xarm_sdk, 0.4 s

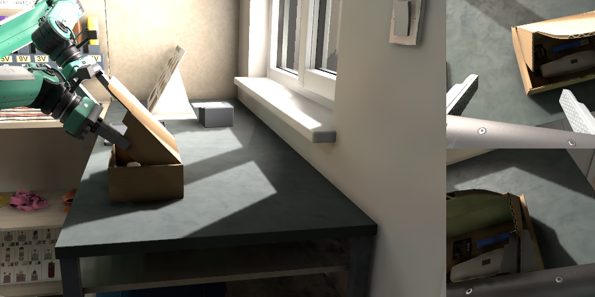R 583 -216 132, 80 -1 -60, -7 -99 -7, 2. L 529 36 179, 62 -16 -77, -36 -93 -10, 110. Base. Camera 635 -1148 394, 17 94 -29, 99 -17 1
right.set_servo_cartesian([582.7, -216.1, 131.5, -173.1, -53.1, -9.7])
right.set_gripper_position(13)
left.set_servo_cartesian([529.5, 36.5, 178.7, -172.6, -39.3, -26.0])
left.set_gripper_position(850)
base.move(0.0, 0.0, 0.0)

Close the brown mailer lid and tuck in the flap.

right.set_servo_cartesian([582.9, -216.1, 131.1, -173.1, -53.1, -9.8])
right.set_gripper_position(3)
left.set_servo_cartesian([534.4, 49.3, 191.1, -171.3, -29.9, -40.4])
base.move(-0.1, 0.0, 0.0)
